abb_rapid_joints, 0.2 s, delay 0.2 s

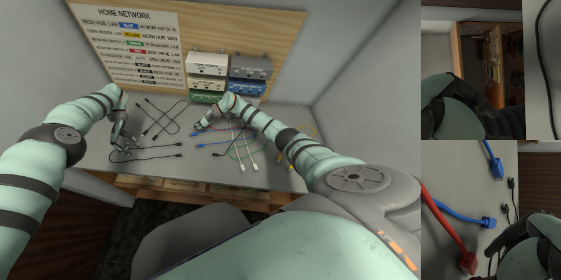R joints 41 38 -30 69 -100 77 25, 561 -165 21, 57 40 -72, -57 82 0, 17, tips 12 19 105, 13 59 105, 6 36 62. L joints 90 11 -132 20 -100 162 -119, 479 128 82, -50 -42 -75, 64 -77 0, 16, tips 12 -19 105, 13 -59 105, 6 -36 63. Torso joints 256. Base. Head -22 50. Camera 122 -30 570, 50 -24 -83, -38 -92 4
T_ROB_R: MoveAbsJ [41.2,38.0,-30.1,69.3,-100.5,77.4,24.9], vmax, fine, tool0;
T_ROB_R: g_MoveTo 16.6;
T_ROB_R: Set_thumb [12.4,18.7,104.7];
T_ROB_R: Set_index [13.0,59.4,104.9];
T_ROB_R: Set_middle [5.6,36.3,61.8];
T_ROB_L: MoveAbsJ [90.4,10.9,-132.1,20.0,-99.7,162.3,-119.4], vmax, fine, tool0;
T_ROB_L: g_MoveTo 16.0;
T_ROB_L: Set_thumb [12.5,-19.1,104.7];
T_ROB_L: Set_index [12.8,-59.2,105.3];
T_ROB_L: Set_middle [5.5,-36.2,62.6];
Set_torso [256.3];
Set_base [0.0,0.0,0.0];
Set_head [-22.4,50.4];

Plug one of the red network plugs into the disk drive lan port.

T_ROB_R: MoveAbsJ [41.9,40.3,-29.6,73.9,-100.7,78.1,29.1], vmax, fine, tool0;
T_ROB_R: g_MoveTo 16.3;
T_ROB_R: Set_thumb [12.5,18.8,104.8];
T_ROB_R: Set_middle [5.6,36.3,62.2];
T_ROB_L: MoveAbsJ [90.4,10.8,-132.3,19.9,-99.8,162.6,-119.7], vmax, fine, tool0;
T_ROB_L: g_MoveTo 16.4;
T_ROB_L: Set_index [12.8,-58.9,105.3];
T_ROB_L: Set_middle [5.5,-36.2,62.7];
Set_head [-22.3,50.4];
